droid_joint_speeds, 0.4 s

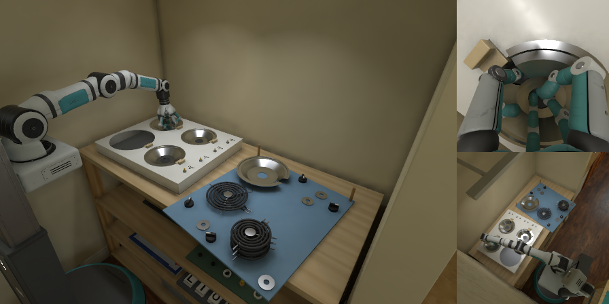R joints -6 77 34 -8 72 -72, 793 46 39, -4 -14 -99, 14 98 -15, 30, tips 0 -38 149, 28 -8 111, 8 12 149, -9 14 148, -27 -8 109. Torso joints 773. Base. Camera -290 -1012 761, 74 44 -51, 52 -85 2

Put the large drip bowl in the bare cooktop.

[0.00, -0.01, 0.00, 0.00, 0.01, 0.00, 0.81, 0.000, 0.004, -0.001, 0.000, 0.000, 0.000, 0.000, 0.000, 0.000, -0.001, -0.001, -0.003, 0.000, 0.000, 0.000, 0.000, 0.000, 0.000, 0.000]
